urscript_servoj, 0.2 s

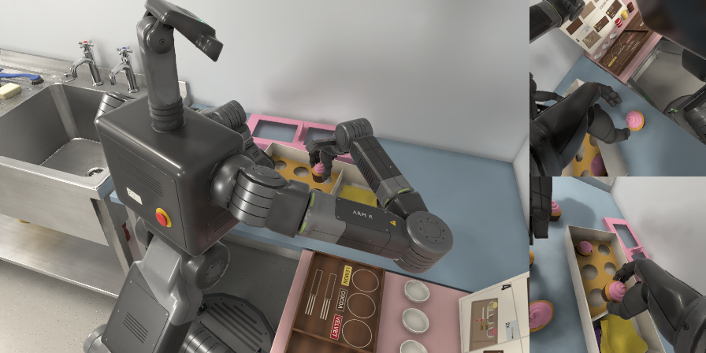R joints 63 60 -61 125 81 -64 2, 382 -155 122, 0 0 -100, 52 86 0, 42, tips 15 18 124, 24 75 126, 7 76 126, -10 42 59, -22 41 53. L joints 54 17 -67 137 60 -86 15, 204 -58 107, 0 1 -100, -1 100 1, 54, tips 15 -12 125, 24 -81 126, 6 -81 125, -10 -40 66, -22 -39 60. Torso joints 319. Base. Camera -394 -568 857, 58 47 -66, 63 -77 1
servoj([1.1054, 1.0556, -1.0567, 2.1878, 1.4054, -1.1229, 0.0308]) # right
rq_move(144) # right
set_thumb([0.015, 0.018, 0.124]) # right
set_index([0.024, 0.075, 0.126]) # right
set_middle([0.007, 0.076, 0.126]) # right
set_ring([-0.010, 0.042, 0.059]) # right
set_little([-0.022, 0.041, 0.053]) # right
servoj([0.9493, 0.2981, -1.1646, 2.3904, 1.0543, -1.5056, 0.2549]) # left
rq_move(112) # left
set_thumb([0.015, -0.012, 0.125]) # left
set_index([0.024, -0.081, 0.126]) # left
set_middle([0.006, -0.081, 0.125]) # left
set_ring([-0.010, -0.040, 0.066]) # left
set_little([-0.022, -0.039, 0.060]) # left
set_torso([0.319])
set_base([0.000, 0.000, 0.0000])

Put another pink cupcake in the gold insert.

servoj([1.0891, 1.0532, -1.0652, 2.1901, 1.3836, -1.1087, 0.0336]) # right
rq_move(183) # right
set_thumb([0.015, 0.023, 0.124]) # right
set_index([0.024, 0.074, 0.125]) # right
set_middle([0.006, 0.073, 0.124]) # right
set_ring([-0.010, 0.041, 0.060]) # right
set_little([-0.021, 0.041, 0.053]) # right
servoj([0.9328, 0.3076, -1.1782, 2.3869, 1.0338, -1.4919, 0.2428]) # left
rq_move(97) # left
set_thumb([0.015, -0.009, 0.125]) # left
set_index([0.024, -0.085, 0.126]) # left
set_middle([0.006, -0.085, 0.125]) # left
set_little([-0.021, -0.039, 0.060]) # left
set_base([0.000, 0.000, -0.0003])
